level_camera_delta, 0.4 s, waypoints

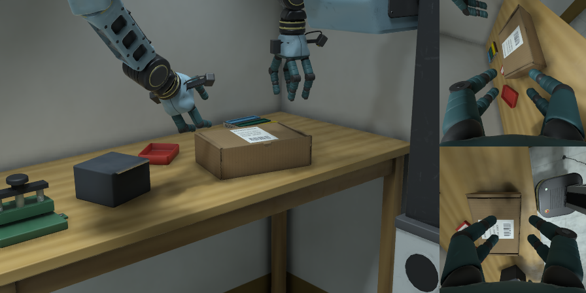R 160 289 1434, -1 100 3, 41 3 -91, 50, tips 19 -33 131, 19 33 131, -19 34 131, -19 -33 131. L -54 304 1308, 38 55 74, 9 78 -62, 49, tips 19 33 131, 19 -33 131, -19 -33 131, -19 33 131. Base. Camera 1274, -1 28 96, 100 2 0

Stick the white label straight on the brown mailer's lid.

done
